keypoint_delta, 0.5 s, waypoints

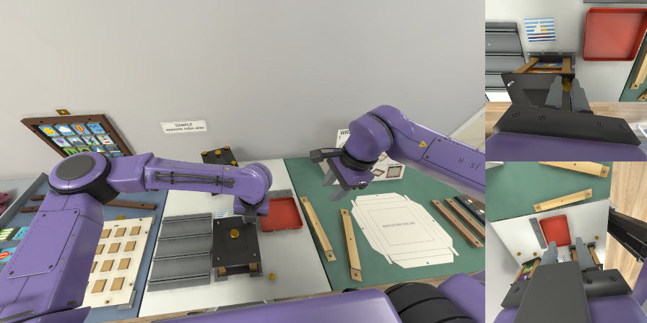R 254 396 251, -1 100 1, 10 1 -99, 38. L 24 517 220, 0 100 0, 100 0 -8, 19. Base. Camera 698, 0 74 67, 100 0 0

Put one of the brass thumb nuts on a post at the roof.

R500500500 L500501501472500469529500528 B500500500
